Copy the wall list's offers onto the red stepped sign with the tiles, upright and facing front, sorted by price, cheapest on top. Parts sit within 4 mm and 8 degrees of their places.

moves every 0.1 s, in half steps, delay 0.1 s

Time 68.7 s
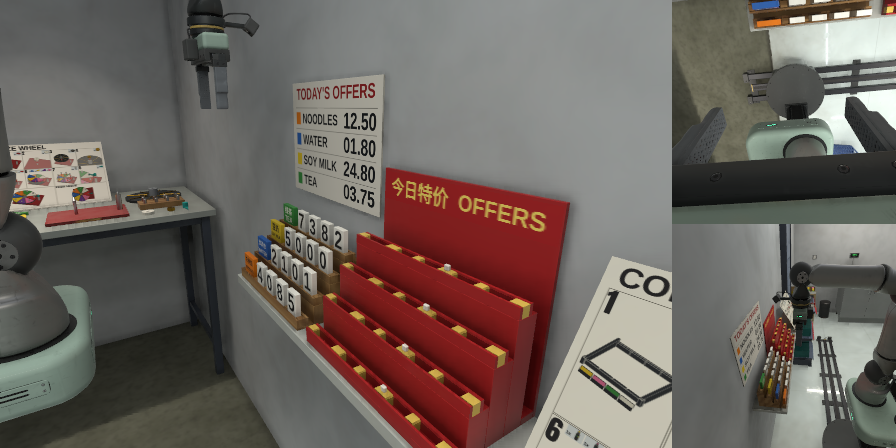C516 R439502458500600500553500415110e369458402

hold
R498500502
R497500505 B500498500
R495500507 B500496500
R496500509 B500494500
R492500514 B500492500
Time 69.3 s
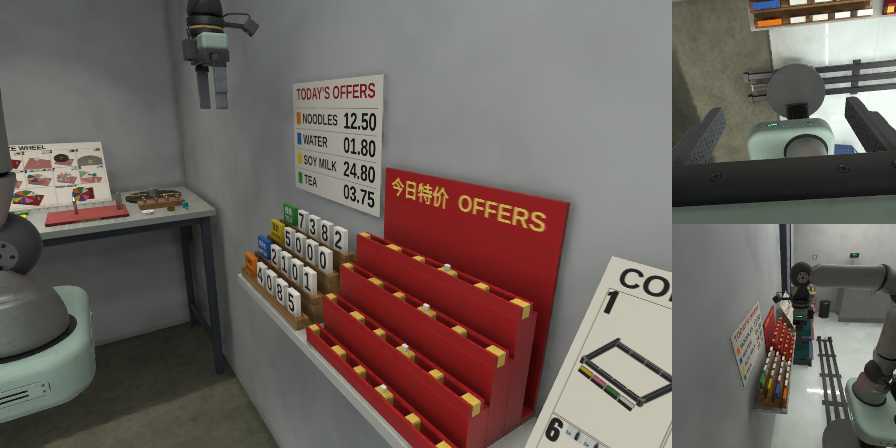C516 R439502458500600500553500415110e370458401

R491500516 B500490500
R489500516 B500489500
R487500521 B500488500
R486500523 B500487500
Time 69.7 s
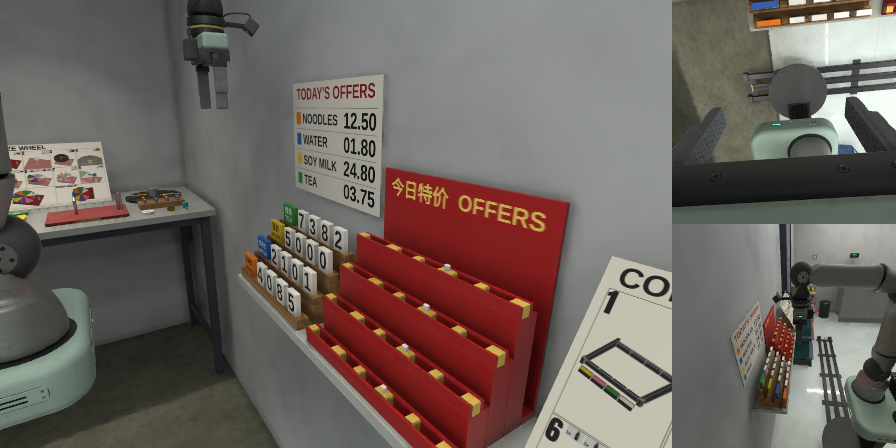C516 R439502458500600500553500415110e372458398

R486500523 B500486500
R484500525 B500485500
R485500527 B500484500
R485500527 B501484500
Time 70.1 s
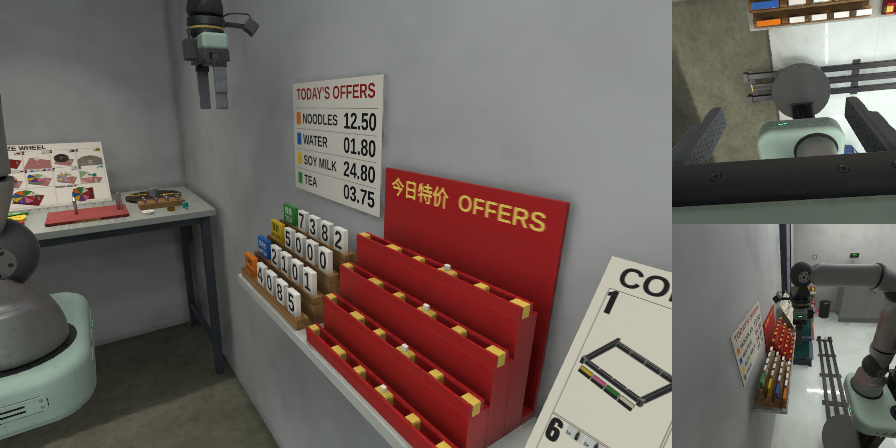C516 R439502458500600500553500415110e377458393

R484500525 B501484500
R484500525 B500485500
R482500524 B500485500
R486502525 B500486500
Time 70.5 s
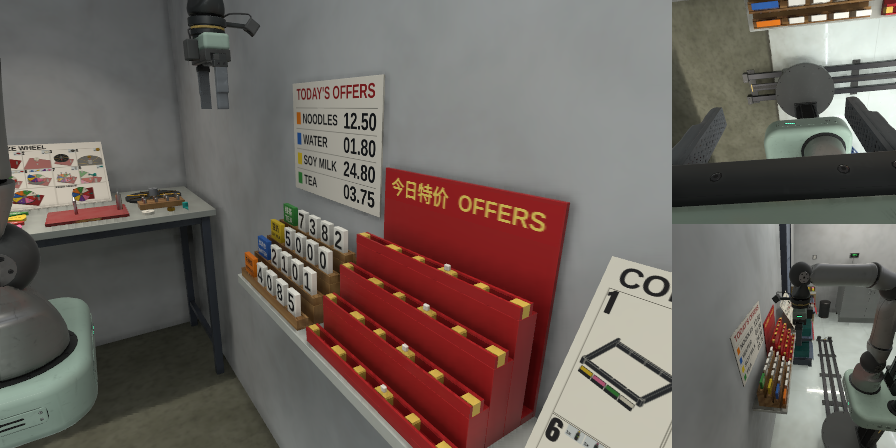C516 R439502458500600500553500415110e381458390

R488500523 B500487500
R487498519 B500488500
R489500518 B500489500
R491500516 B500491500
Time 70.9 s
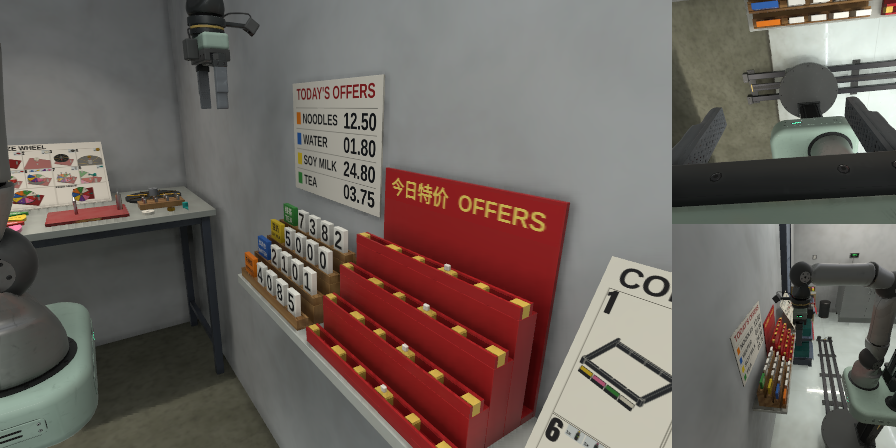C516 R439502457500600500553500415110e386459386

R492500514 B500493500
R494500509 B500495500
R497500505 B500496500
R498500502
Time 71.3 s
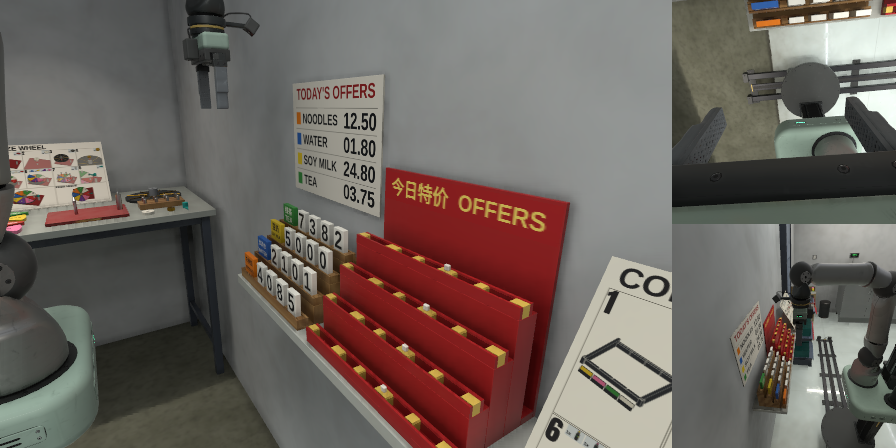C516 R439502457500600500553500415110e387459385

hold
hold
R508524509503500495460
R515550516506500489460
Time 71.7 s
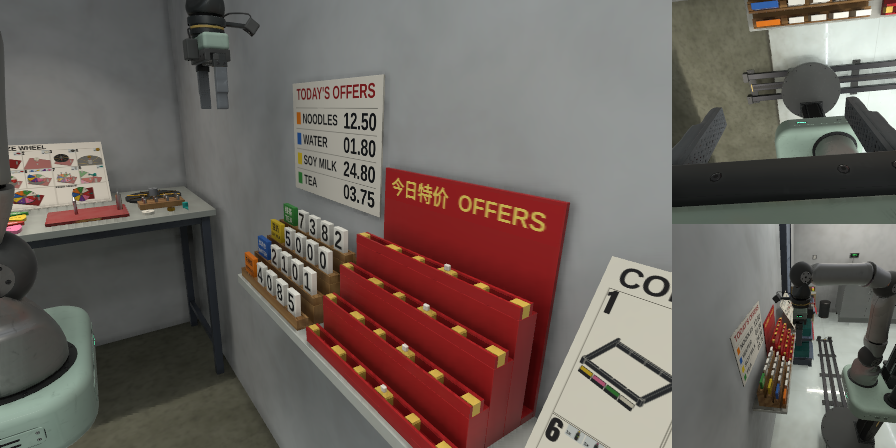C516 R439502457500600500553500415110e388459385

R521570525508500486479
R525584528508500486500
R528592532508500486500
R528592532510498486500
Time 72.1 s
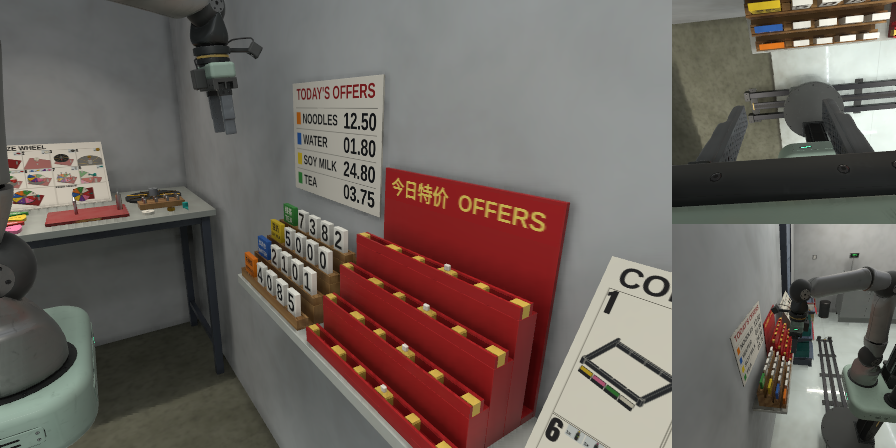C516 R444516462509599505552500415069e387459385

R526592532510498486500
R528594530508500486500
R528594532508500488500
R526592530510500488500
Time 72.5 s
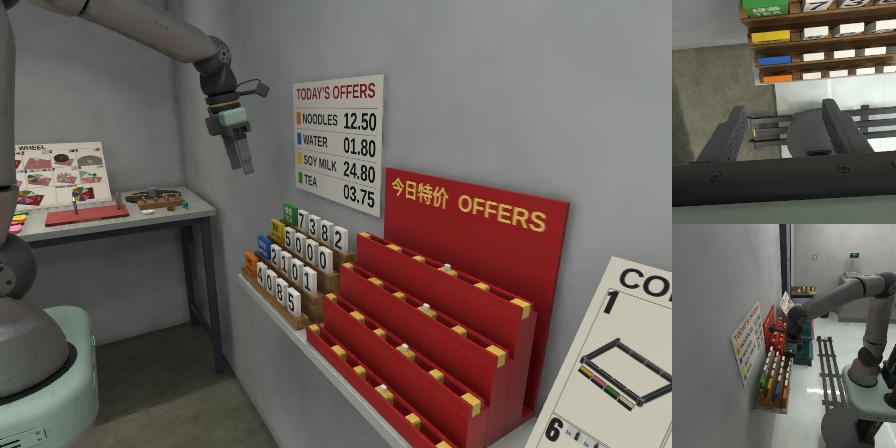C516 R450537469519598511553499415069e391460389

R525592528510500486500
R525594526508500486500
R520596523504500491500
R513594518
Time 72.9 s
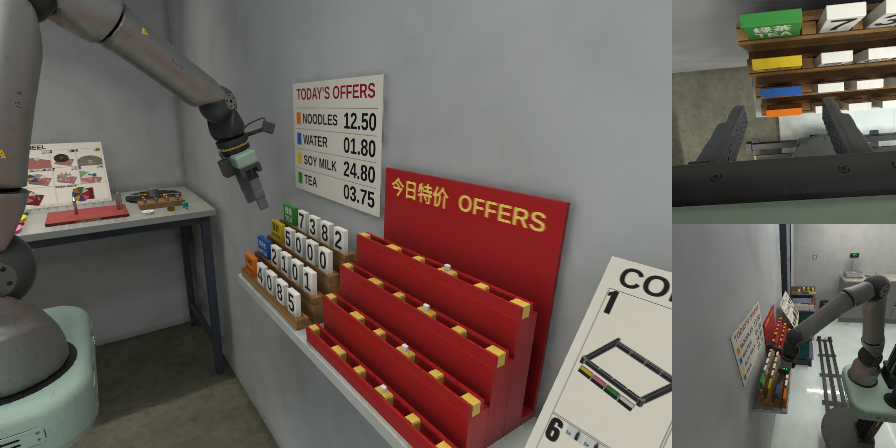C516 R455558476528595517553500415069e397462397

R508584511
R505574505
R502554502
R500536500
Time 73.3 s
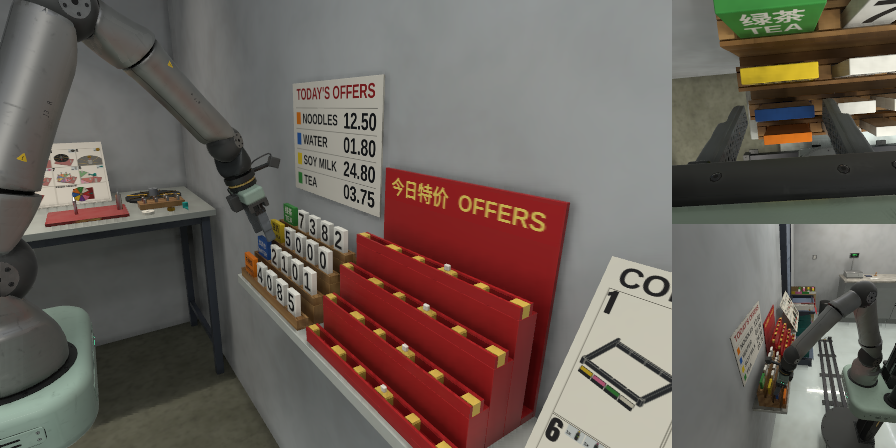C516 R457577478529594518553500415069e403466407

R500518498
hold
hold
hold
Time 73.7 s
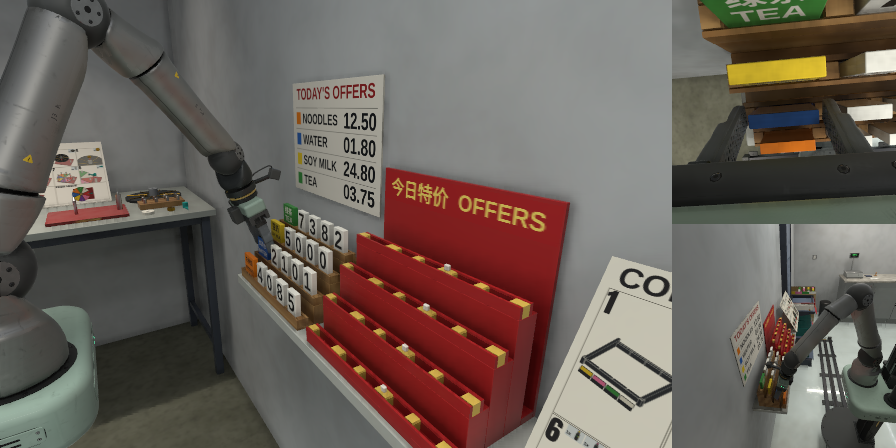C516 R457582478529594518553500415069e405468409

R500500500500500500479
hold
hold
hold
R500486500
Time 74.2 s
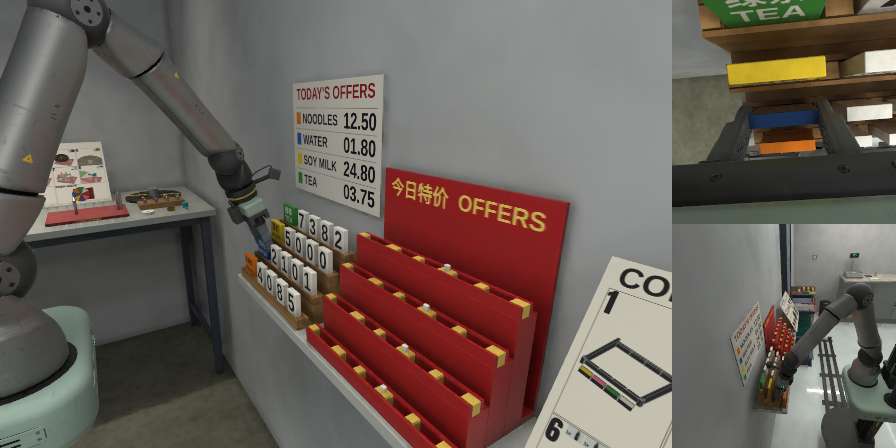C516 R457582478529594518553500415057e405468409

R500460500
R504434497
R510416488
R526416473
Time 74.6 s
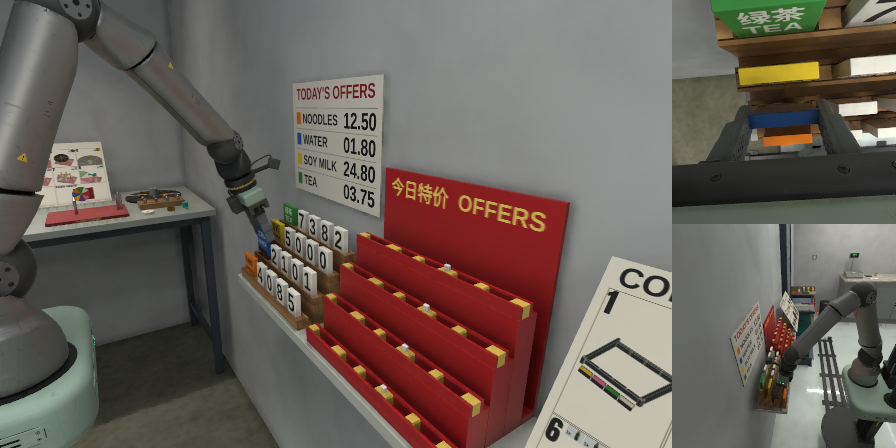C516 R458571478529594518553500415057e401464402

R545428455
R558444441
R563456432
R566466429
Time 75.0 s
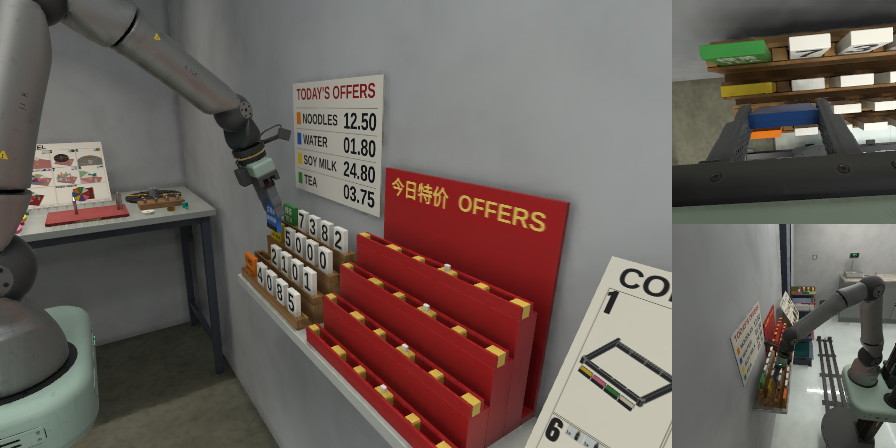C516 R468556467529594518553500415057e399462393

R570472428
R570474428
R568474427
R568472427
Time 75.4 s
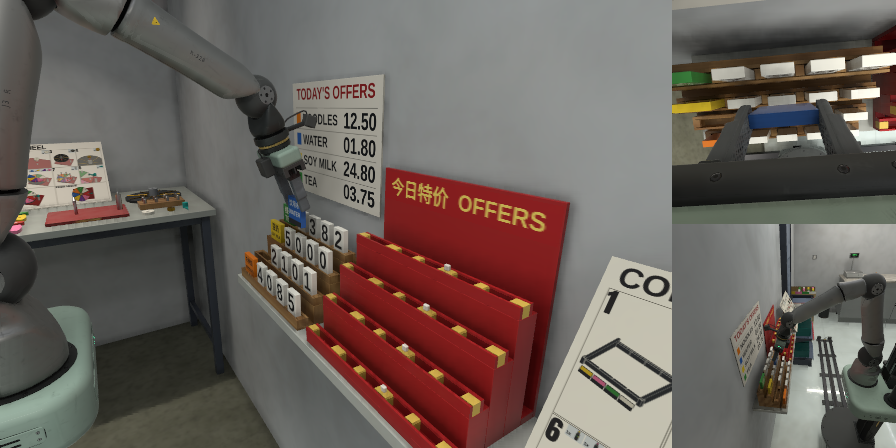C516 R482551453529594518553500415057e400461390

R568472427
R568472429
R568474429
R568476429
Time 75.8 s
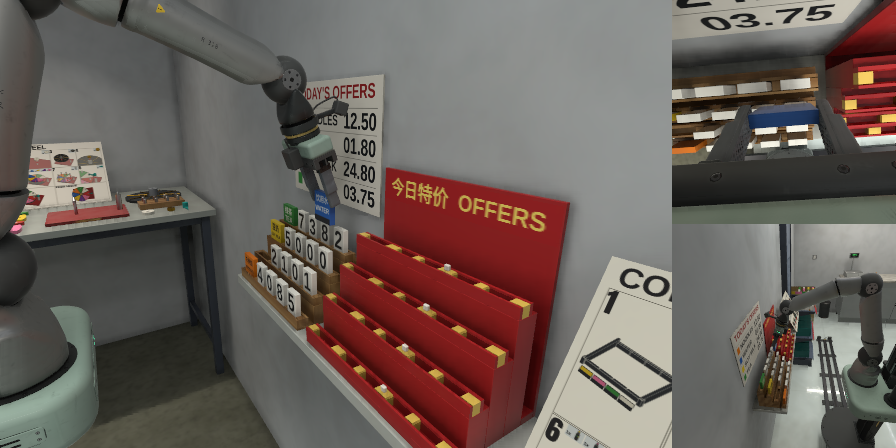C516 R497544437529594518553500415057e404462387

R570478426
R565486431
R556498441
R541510456
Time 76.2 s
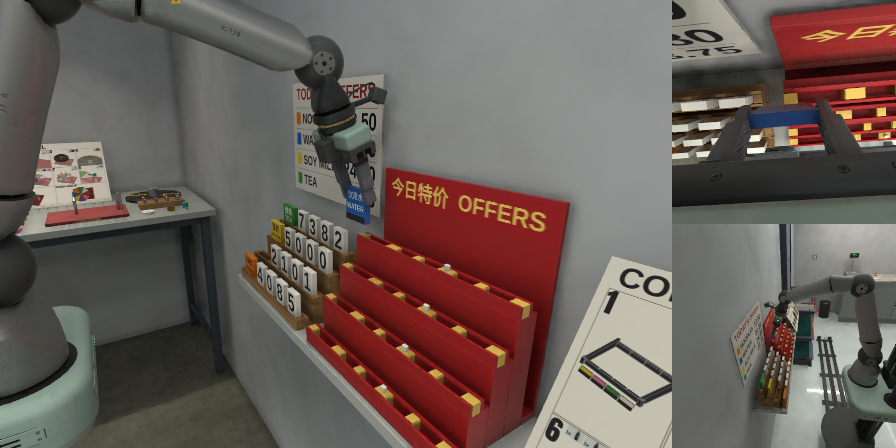C516 R512540421529594518553500415057e411464385

R524520475
R510520490
R504510497
hold
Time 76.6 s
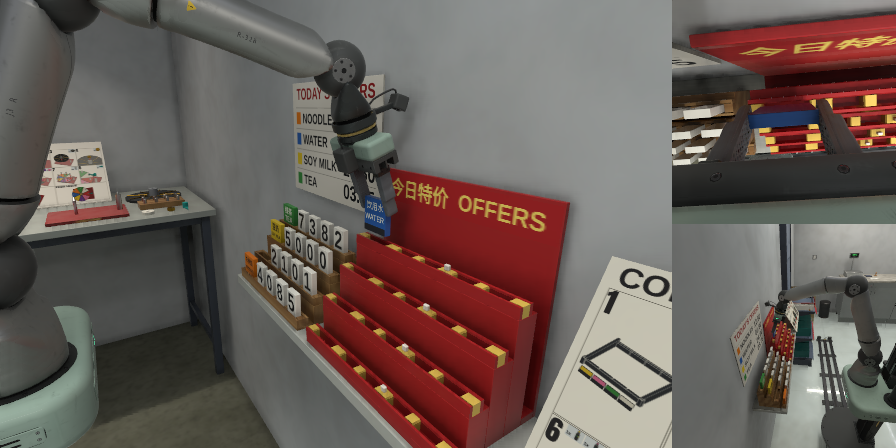C516 R519543415529594518553500415057e416466384

hold
hold
R500508500
R500518500
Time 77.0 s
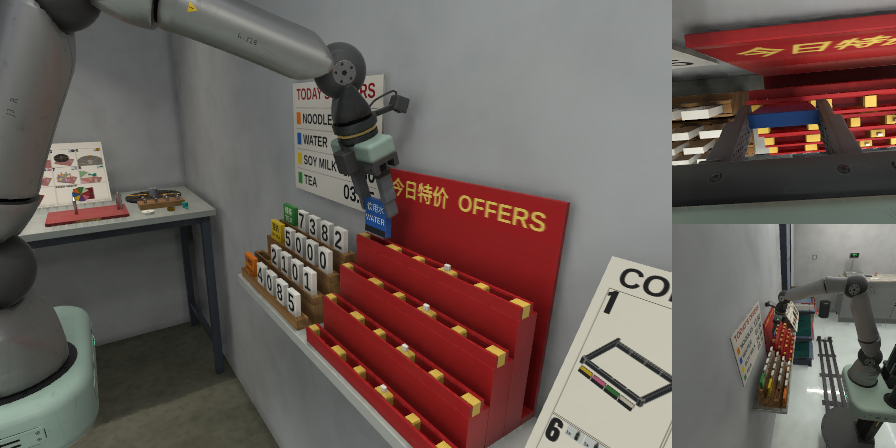C516 R519544415529594518553500415057e416466384

R500524500
R500526500
R500522500
R500516500
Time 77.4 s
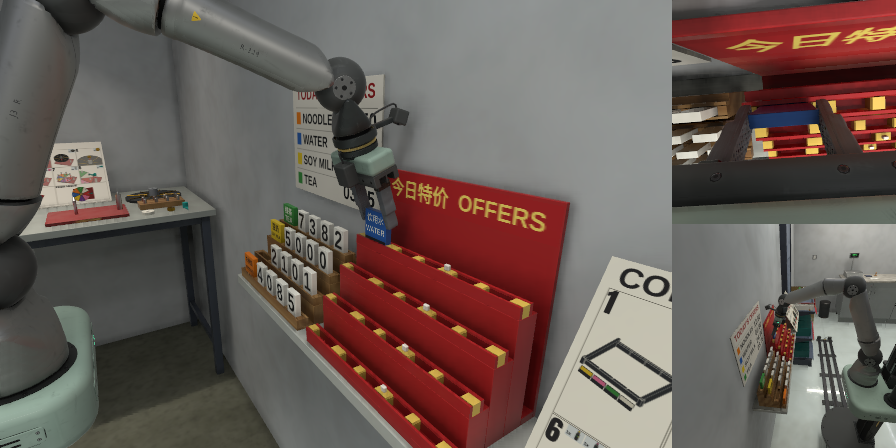C516 R519549415529594518553500415057e418466385

R500508500
hold
hold
R500502500500500500510
R500502500500500500509
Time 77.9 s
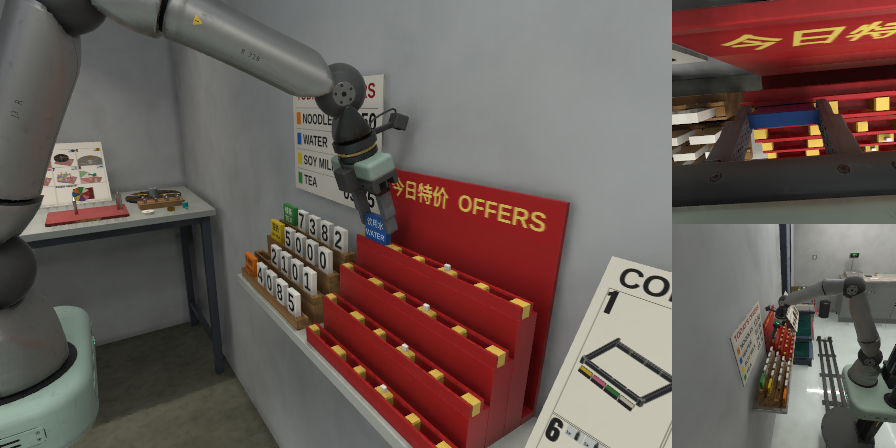C516 R519550415529594518553500415058e418466385

hold
hold
R500486500
R500462500
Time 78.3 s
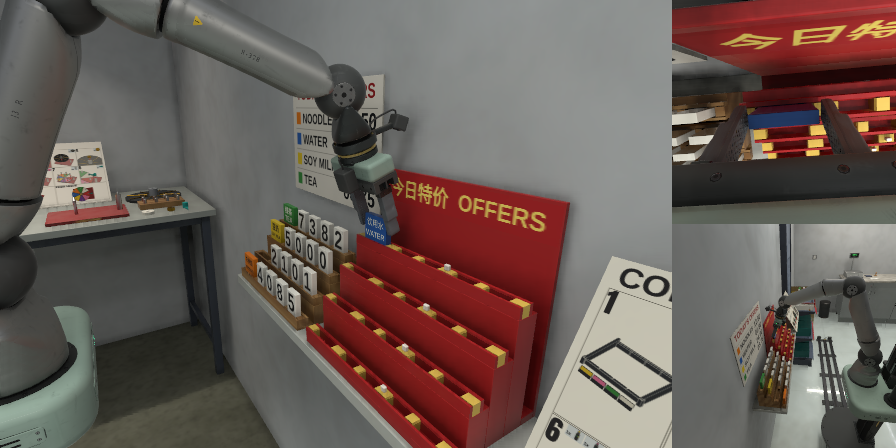C516 R519551415529594518553500415066e418466385

R496436503
R493418507
R477436520
R453480541
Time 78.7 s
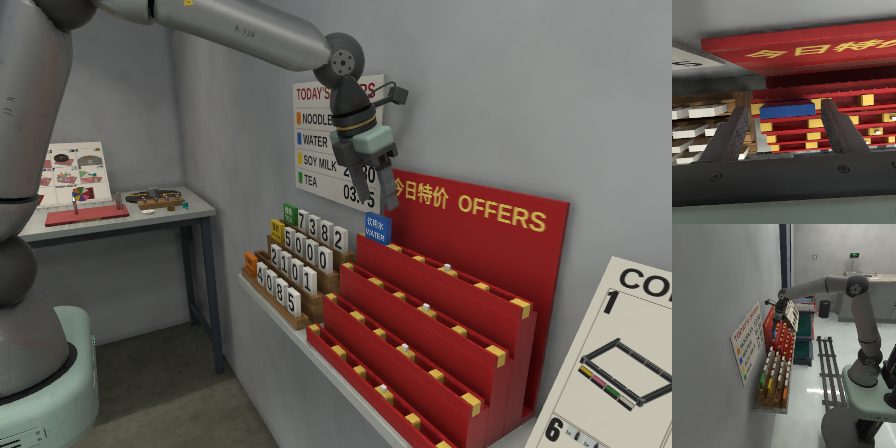C516 R518536416529594518553500415066e413464384

R435522556500500500478
R435546558
R442560551
R447572546
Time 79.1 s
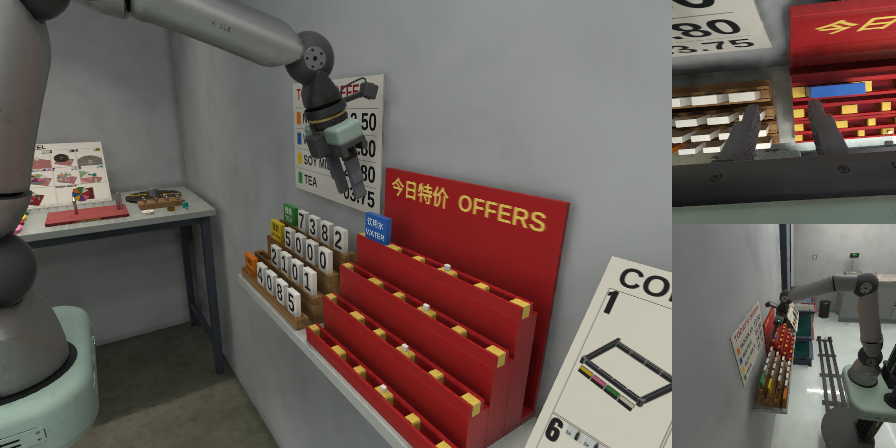C516 R506540426530594518553500415044e406462385

R458580536
R470588526
R484586515
R493576505
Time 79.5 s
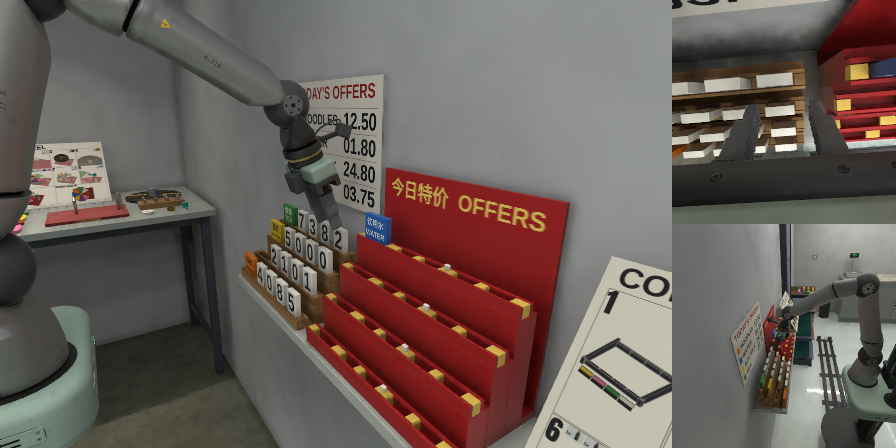C516 R496560435529594518553500415044e408463388

R498562500
R500546500
R502526500
R502510498
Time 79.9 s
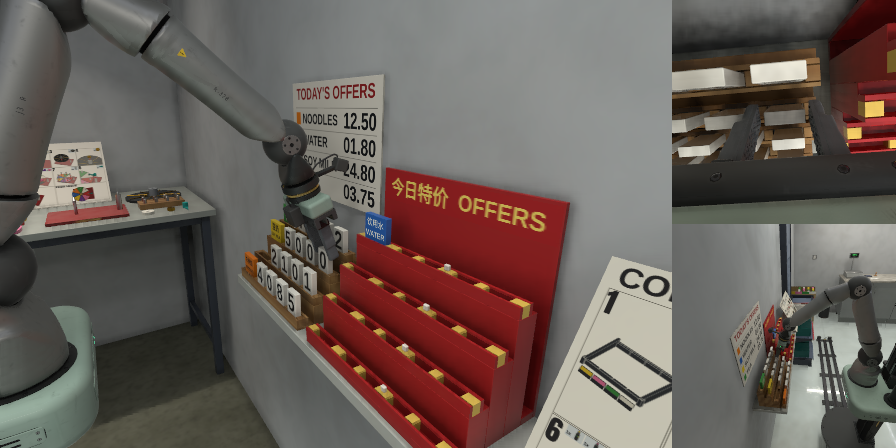C516 R495572435529594518553500415044e413465391

R500502498
hold
hold
R500500500500500500482
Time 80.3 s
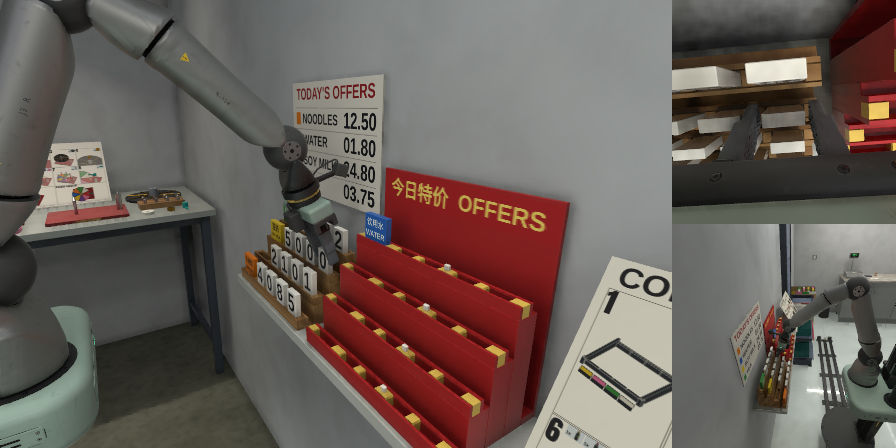C516 R495573435529594518553500415044e413465391

hold
hold
hold
R500484500
R500458498
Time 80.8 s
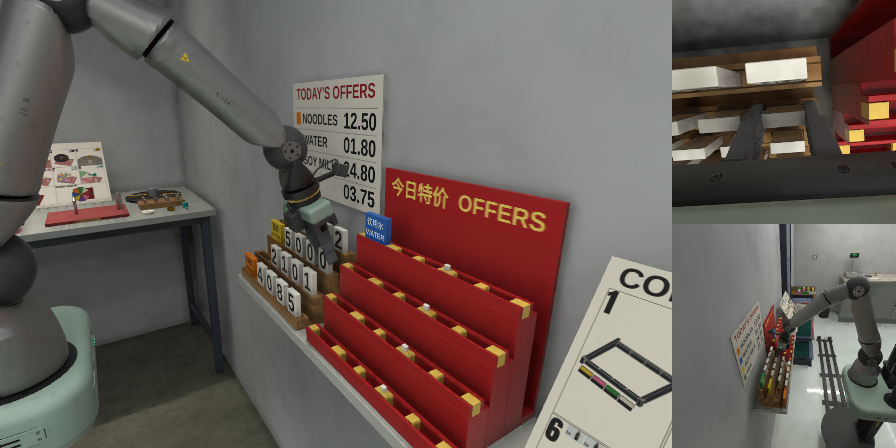C516 R495573435529594518553500415035e413465391

R497434484
R494422458
R490426435
R487442415
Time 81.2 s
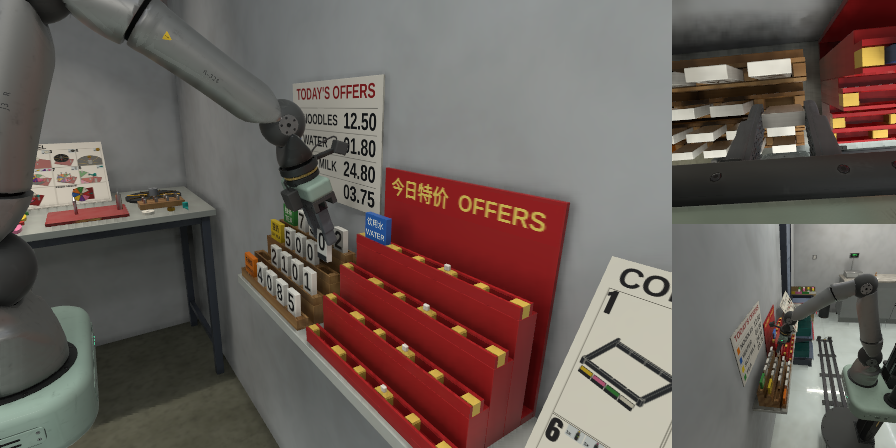C516 R495560431530594518553500415035e405462386

R497454407
R515458406
R542460419
R571462440
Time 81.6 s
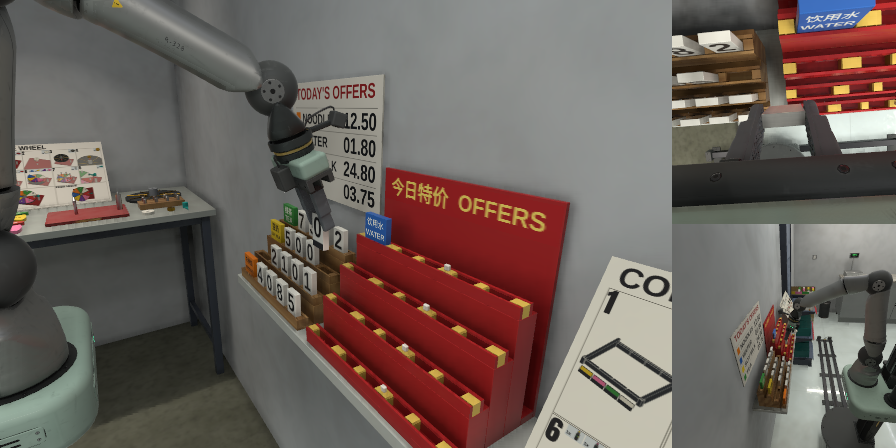C516 R496547408529594518553500415035e397460379

R592468459
R601472476
R597482484500500500500
R587496488
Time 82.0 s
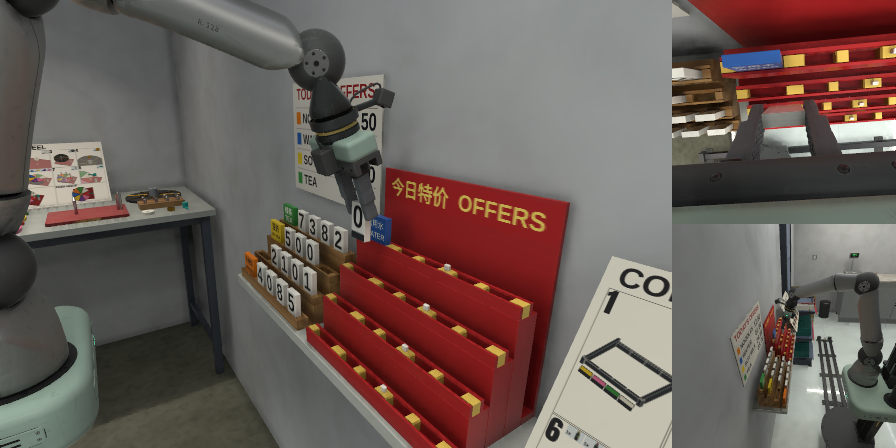C516 R516540401529594518553500415035e414464381

R566510492
R538522495
R516522499
hold
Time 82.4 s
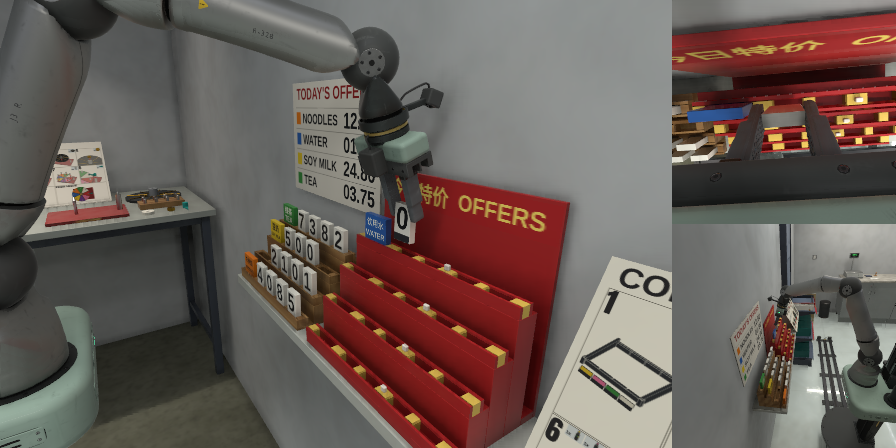C516 R529543399528594518553500415035e424469382

hold
hold
R500508500
R500516500
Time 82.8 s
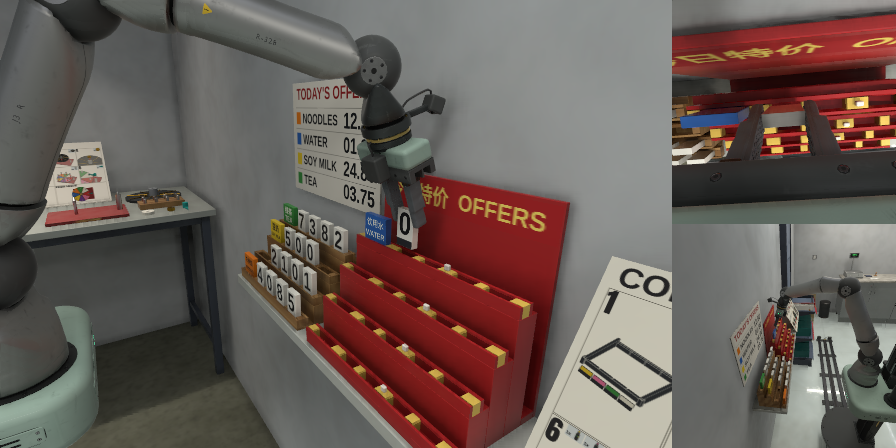C516 R529544399529594518553500415035e424469381

R500524500
R500526500
R500522500
R500516500
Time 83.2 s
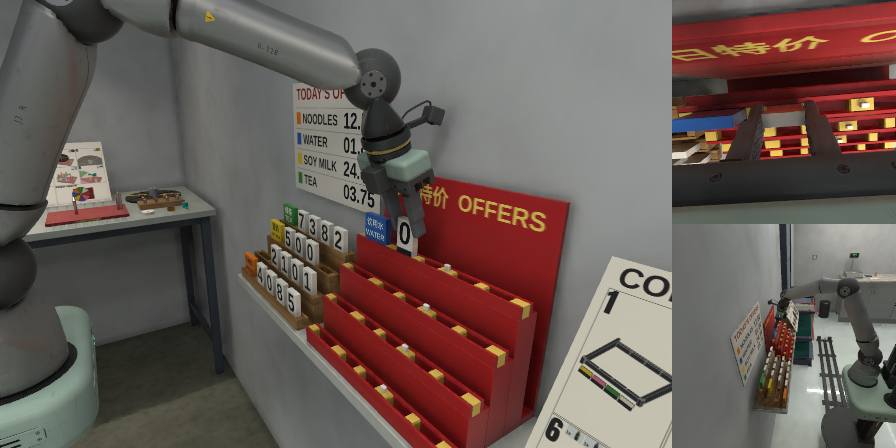C516 R529549399529594518553500415035e425469382

R500508500
R500504500
hold
hold
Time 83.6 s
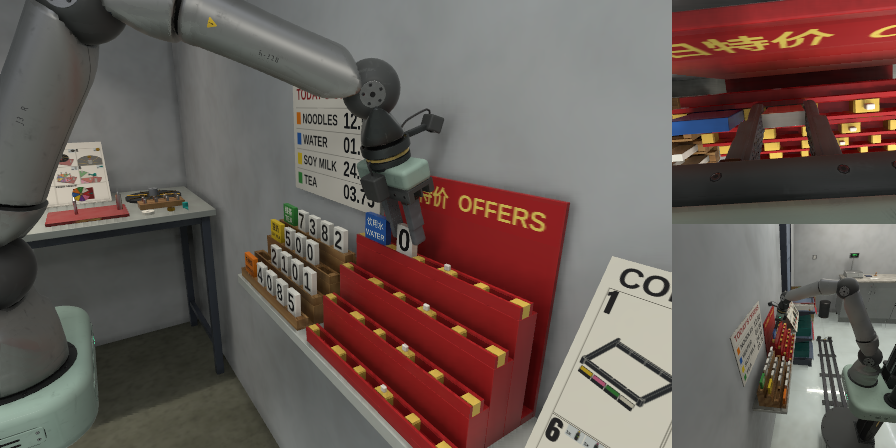C516 R529550399529594518553500415035e425469382

R500502500500498500510
R500502500500498500509
hold
hold
R500486500
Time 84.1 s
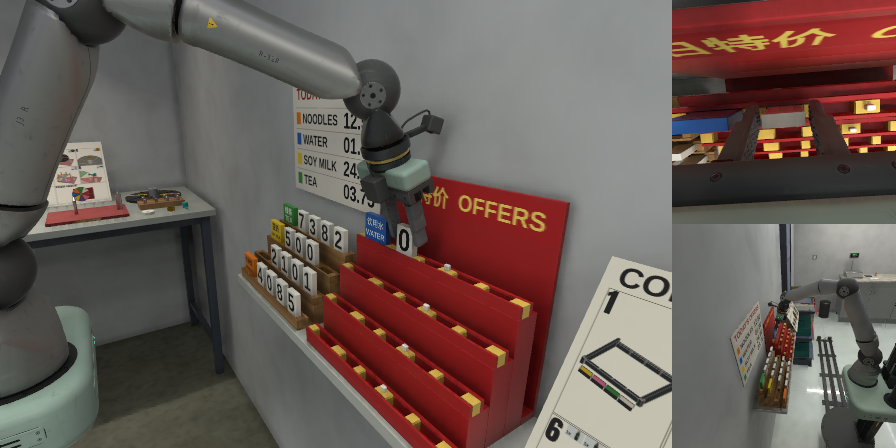C516 R529551399529594518554500416044e425470382

R500462500
R498434500
R496414503
R480426516
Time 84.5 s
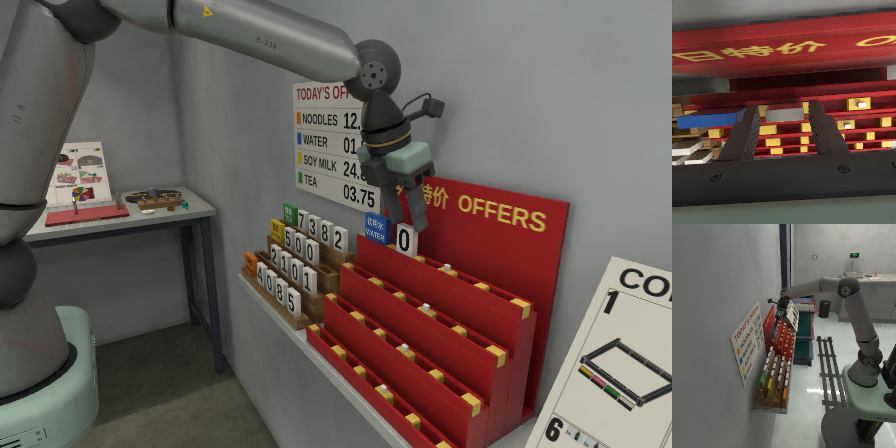C516 R529543399529594519554500416044e423469381

R452466537
R432506553
R429536556
R432552553
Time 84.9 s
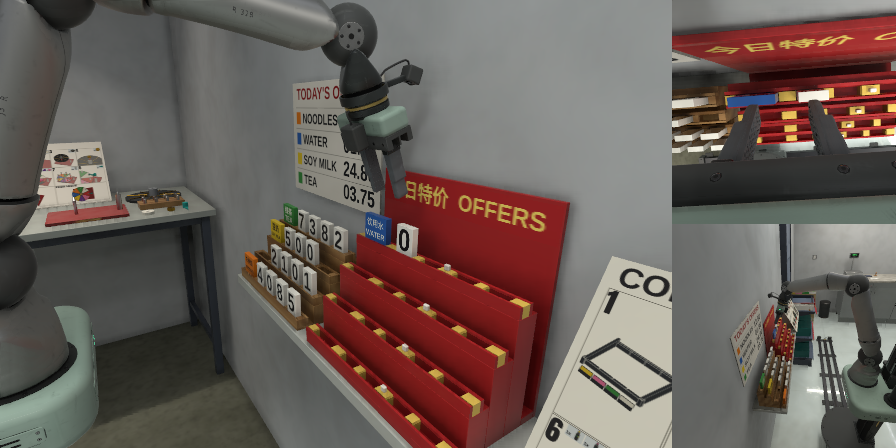C516 R517535408529594518554500416044e411463382

R434556553
R434556551
R434558551
R436562548
